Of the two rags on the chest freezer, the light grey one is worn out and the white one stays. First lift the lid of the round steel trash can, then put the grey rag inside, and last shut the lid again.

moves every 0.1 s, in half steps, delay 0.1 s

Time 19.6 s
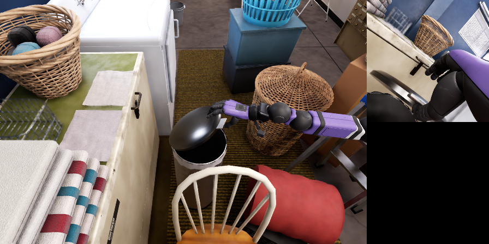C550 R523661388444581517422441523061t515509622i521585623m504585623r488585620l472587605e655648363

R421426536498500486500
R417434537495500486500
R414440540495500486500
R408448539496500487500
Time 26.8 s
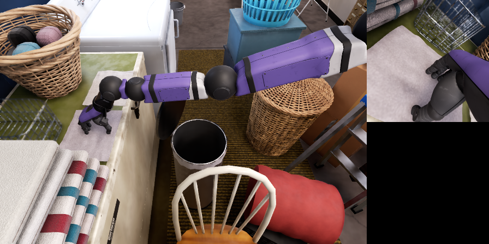C550 R409657370501600500400501506068t515506622i521589623m504589623r488589620l472589604e519597366

R500510500
R500512500
R503512500t500501500
hold
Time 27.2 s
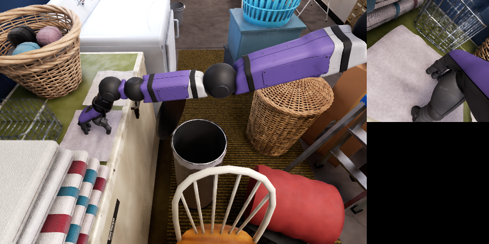C550 R409657370501600500400501506069t515505622i521589623m504589623r488589620l472589604e518595366

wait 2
Rt500504500i500496500m500496500r500497500l500503499
Rt500512500i500488500m500488500r500489500l500497502
Ri500488500m500488500
Rt500510500i500489500m500488500r500489500l500494502
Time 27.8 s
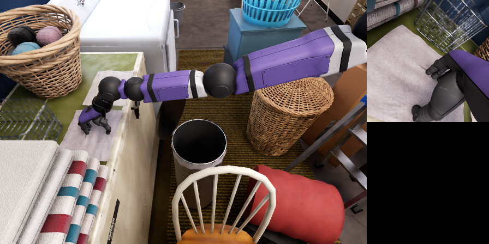C550 R409657370501600500400501506061t515508622i521584623m504585623r488585620l472590604e518595366

Rt500507500i500488500m500488500r500488500l500490502
Rt500506500i500488500m500488500r500487500l500490502
Rt500506500i500487499m500488500r500486499
Rt501508500i500493499m500489500r500493499l501490501
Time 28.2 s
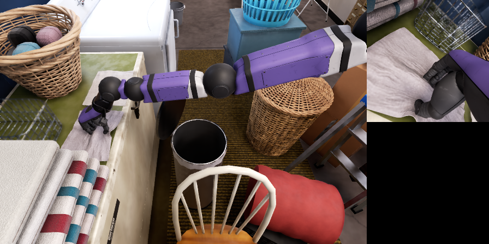C550 R408657370501600500400501506036t514517622i521568623m504569623r488569620l472579607e518595366

Rt501508500i500495499m500495500r500494500l500484501
Rt500510500m500496500r500496500l500485500
Rt500510500i500499500
Rt500511500
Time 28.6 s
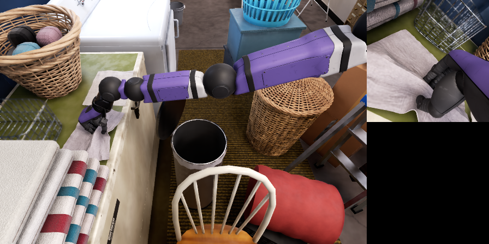C550 R408657370501600500400501506019t515525621i521560622m504559623r488560620l472563608e519595366

Rt500509501
Rt500503501i500498500
Rt500501500i500499500r500499500l500499500
Rt502510496i500493498m500496499r500494500l500494500
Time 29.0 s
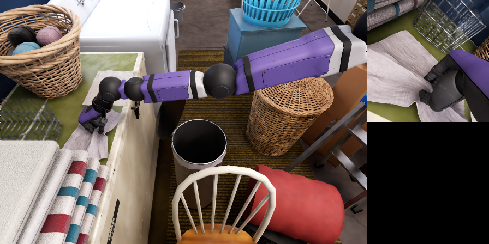C550 R408657370501600500400501506007t514536622i521559622m504558623r488558619l472560607e519595366

Rt503519491i499488496m500493497
Rt503520491i499488496m500493497
Rt502513494i499492497m500497499r500498500
Rt502511496i500493498
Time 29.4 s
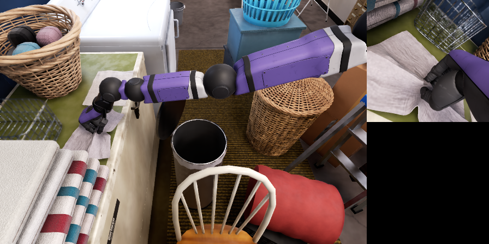C550 R409658370500600500400500506000t515542619i521556621m504554621r488553619l472554607e519595366

Rt501508497i500494498m501498500
R503500500500500500500t502512495i499491497m501497499r500499500l500499500
R504496499t503522488i499485494m501493497r500498500l500498500
R506490500t504526485i499483493m500492496
R503478500
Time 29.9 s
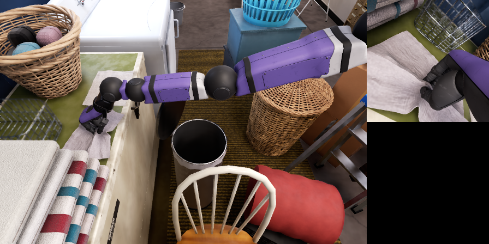C550 R409657370500600500400500506000t515543619i522555621m505554622r487551619l472553607e519597366

R501468501501502504500t504526485i496483493m500490496r500498500l500499500
R501452499500500511500t504527485m501489496r500498500l500498499
R504440499499500517500i494483493m501488496r500498500
R504420502501500521500t505528485i494482492
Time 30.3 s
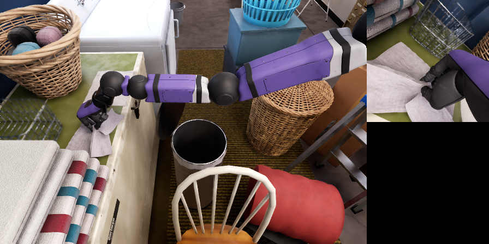C550 R409649370495600500400495506000t515544619i525554621m503554622r487548619l472550606e522602366

R504406502502500526500t506528484i496481491m502487495
R510398505502500528500i498480491
R519398512502500528500t506529483m504487494
R532402522501502527500
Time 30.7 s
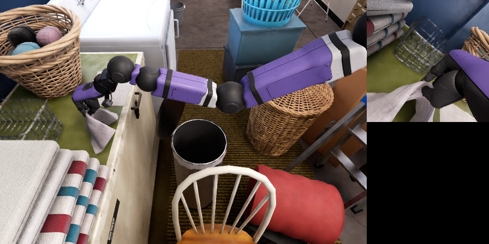C550 R410628371476597502403476506000t513545620i523555621m501553624r487548619l472550606e528611366

R546412531502504523500i497479491
R557424540504508519500m502485493
R563432547501510516500t506528483
R569440553501510513500
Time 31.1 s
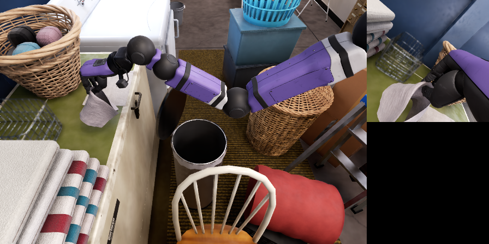C550 R420610378461592505409460509000t513545620i521555621m501554624r487548619l472550606e534619368

R572444556502510511500m504486493
R573446555504512513500
R572446553501512513500
R565454549501510510500
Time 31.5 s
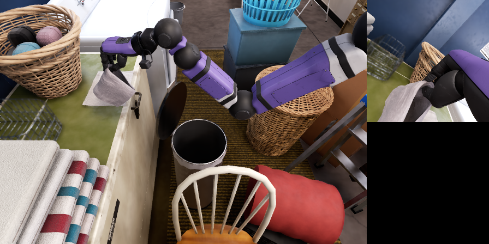C550 R435598389452587510414451516000t513545620i521555621m501554624r487548619l472550606e541625371

R554460546503510509500
R541468533501508507500
R529478522500506506500e504504499
R515490516e499500496
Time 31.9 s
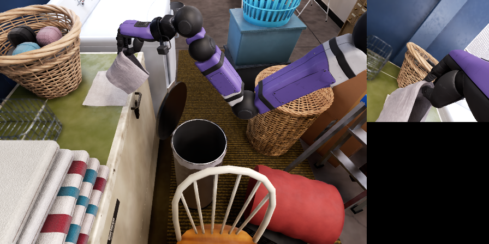C550 R446589397447584513419445521000t513545620i521555621m501554624r487548619l472550606e545628374

hold
hold
hold
hold
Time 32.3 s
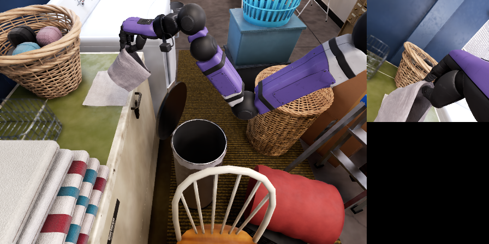C550 R447589398447584514419445521000t513545620i521555621m501554624r487548619l472550606e544628374

hold
hold
R499498501
hold
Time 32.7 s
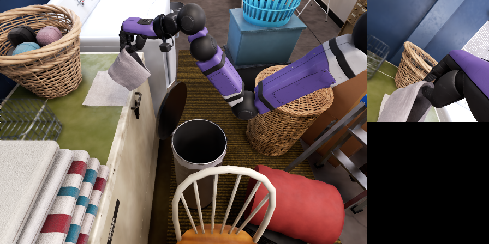C550 R447589398447584514419445521000t513545620i521555621m501554624r487548619l472550606e544628374

hold
hold
B497500500
B489500500
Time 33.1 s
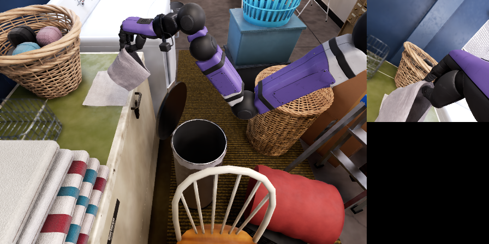C550 R447588399447584514419445521000t513545620i521555621m501554624r487548619l472550606e544628374

R503502500 B476500500
B462500500
B450500499
B442500499
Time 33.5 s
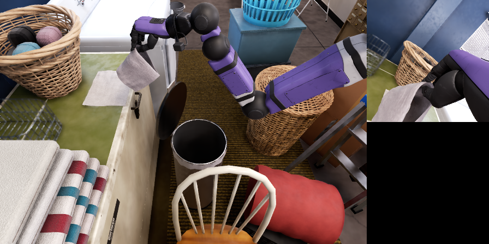C550 R458589399447584514419445521000t513545620i521555621m501554624r487548619l472550606e553628374

R501500501501500501500 B437500499
R500500500 B436501500
B438501500
B444500500
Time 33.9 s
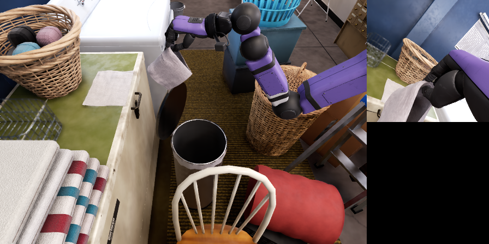C550 R485589399446583514420444521000t513545620i521555621m501554624r487548619l472550606e580628374

B453499499
B464500499
B477501500
hold
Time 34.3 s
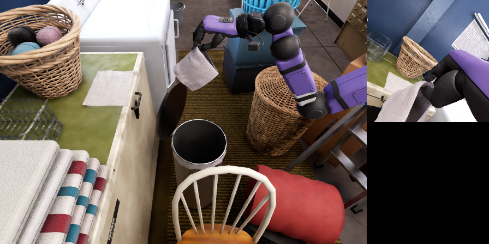C550 R504589399446583515420444521000t513545620i521555621m501554624r487548619l472550606e601628374

hold
hold
hold
hold
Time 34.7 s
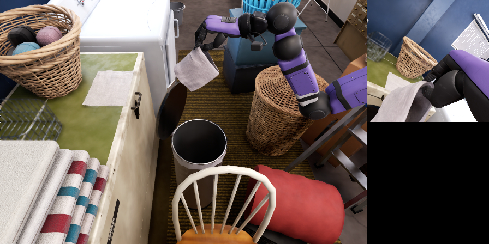C550 R505589399446583514420444521000t513545620i521555621m501554624r487548619l472550606e603628374

hold
R503518500500500497500
R507540499499500493500
R511564498497500491500
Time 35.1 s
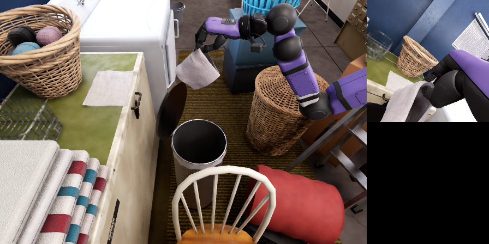C550 R505591399448584514419446521000t513545620i521555621m501554624r487548619l472550606e603628374

R513578496496500490500
R514594498495500486500
R510602499496500484500
R507604499496500484500
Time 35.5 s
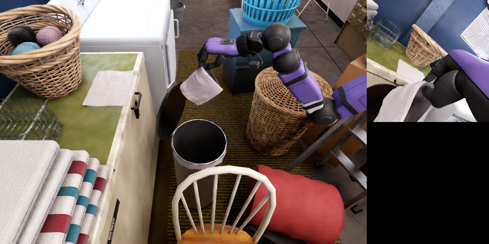C550 R508609398455589512414454523000t513545620i521555621m501554624r487548619l472550606e611634373

R506606497496500484500
R503606500496500484500
R500606500496500484500
R499606501495500486500
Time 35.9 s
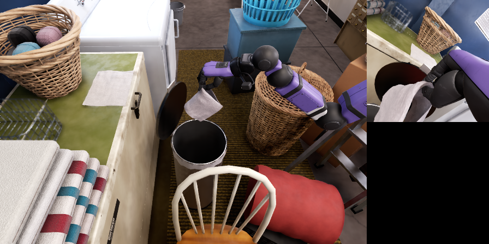C550 R510632398466594510410465524000t513545620i521555621m501554624r487548619l472550606e619639371

R497606500495500486500
R499606501496500484500
R497606500496500484500
R497606500496500484500
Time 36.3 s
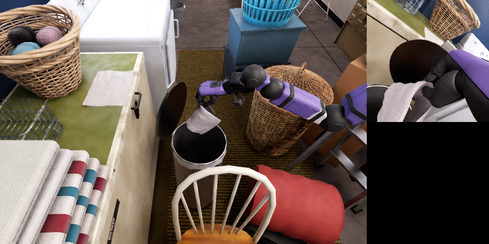C550 R510655398477597506406476525000t513545620i521555621m501554624r487548619l472550606e623641371

R497606503496500484500
R496604501496500484500
R496604501496500484500
R497606500496500484500
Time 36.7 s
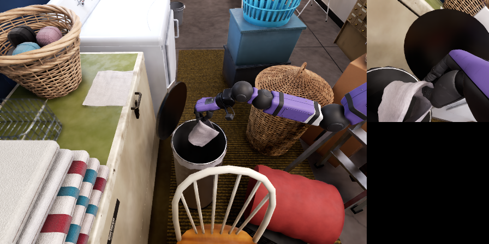C550 R509678398488599503404488526000t513545620i521555621m501554624r487548619l472550606e623641371

R499608501496500484500
R499606501495500486500
R496602501496500487500
R497592500496500487500
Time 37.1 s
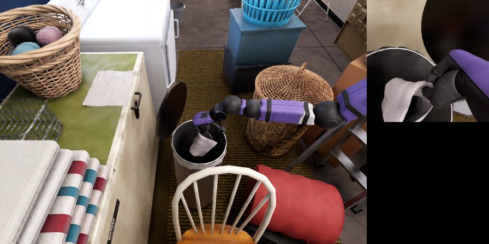C550 R509701398500600500403500526000t513545620i521555621m501554624r487548619l472550606e618638372

R497582500498500489500
R499562501499500490500
R500544500499500493500
R501522499
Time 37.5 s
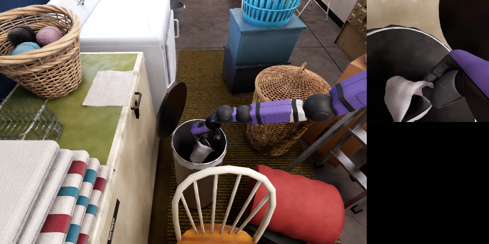C550 R509716398508600498404508526000t513545620i521555621m501554624r487548619l472550606e608632375

hold
hold
R500500500
Rl501499500
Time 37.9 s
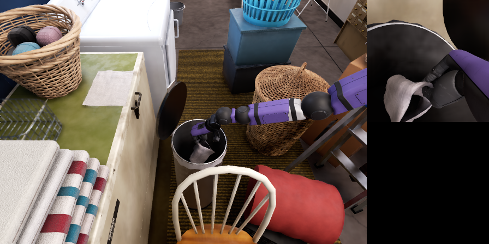C550 R510718398508600498404509526000t513545620i521555621m501554624r487548619l472550606e606630375

Rt506522488i499484494m504490495r500503500l501501501
Rt504504497i500497499m503502498r500510501l498509502
Rt502487502i500508502m502510499r499517500l500516502
Rt502484502i499511502m501514500r500514500l500512501
